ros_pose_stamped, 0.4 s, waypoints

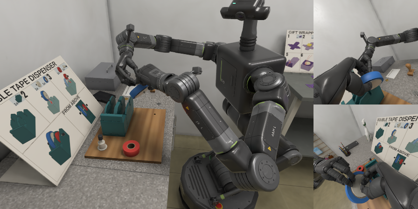R 539 72 193, -56 59 -58, 80 57 -19, 11, tips 15 32 124, 24 59 126, 6 59 125, -10 43 56, -22 42 51. L 498 114 200, 22 -64 -74, -53 55 -64, 22, tips 15 -27 124, 23 -63 125, 6 -65 125, -10 -41 58, -22 -40 53. Base. Camera 551 761 513, -12 -84 -53, -99 14 1
right_pose: {position: {x: 0.5386, y: 0.0723, z: 0.1931}, orientation: {x: -0.447, y: -0.768, z: -0.131, w: 0.439}}
right_gripper: {position: 0.0112}
right_thumb: {thumb_x: 0.0149, thumb_y: 0.0324, thumb_z: 0.1236}
right_index: {index_x: 0.0238, index_y: 0.0585, index_z: 0.1255}
right_middle: {middle_x: 0.0059, middle_y: 0.0587, middle_z: 0.1253}
right_ring: {ring_x: -0.0097, ring_y: 0.0433, ring_z: 0.0556}
right_little: {little_x: -0.0220, little_y: 0.0420, little_z: 0.0508}
left_pose: {position: {x: 0.4977, y: 0.1141, z: 0.2002}, orientation: {x: -0.301, y: 0.882, z: -0.363, w: 0.003}}
left_gripper: {position: 0.0223}
left_thumb: {thumb_x: 0.0154, thumb_y: -0.0267, thumb_z: 0.1240}
left_index: {index_x: 0.0233, index_y: -0.0631, index_z: 0.1252}
left_middle: {middle_x: 0.0056, middle_y: -0.0648, middle_z: 0.1252}
left_ring: {ring_x: -0.0100, ring_y: -0.0408, ring_z: 0.0584}
left_little: {little_x: -0.0216, little_y: -0.0403, little_z: 0.0532}
base: {forward: 0.0000, left: 0.0000, turn_left: 0.000}

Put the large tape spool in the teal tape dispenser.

right_pose: {position: {x: 0.5590, y: 0.0491, z: 0.2170}, orientation: {x: -0.447, y: -0.768, z: -0.131, w: 0.440}}
right_gripper: {position: 0.0344}
right_thumb: {thumb_x: 0.0148, thumb_y: 0.0209, thumb_z: 0.1246}
right_index: {index_x: 0.0238, index_y: 0.0718, index_z: 0.1255}
right_middle: {middle_x: 0.0060, middle_y: 0.0740, middle_z: 0.1253}
right_ring: {ring_x: -0.0097, ring_y: 0.0413, ring_z: 0.0596}
right_little: {little_x: -0.0220, little_y: 0.0410, little_z: 0.0538}
left_pose: {position: {x: 0.4978, y: 0.1142, z: 0.2002}, orientation: {x: -0.302, y: 0.882, z: -0.363, w: 0.003}}
left_gripper: {position: 0.0076}
left_thumb: {thumb_x: 0.0171, thumb_y: -0.0459, thumb_z: 0.1183}
left_index: {index_x: 0.0220, index_y: -0.0536, index_z: 0.1224}
left_middle: {middle_x: 0.0054, middle_y: -0.0542, middle_z: 0.1212}
left_ring: {ring_x: -0.0100, ring_y: -0.0416, ring_z: 0.0571}
left_little: {little_x: -0.0215, little_y: -0.0412, little_z: 0.0517}
base: {forward: -0.0001, left: 0.0000, turn_left: 0.000}
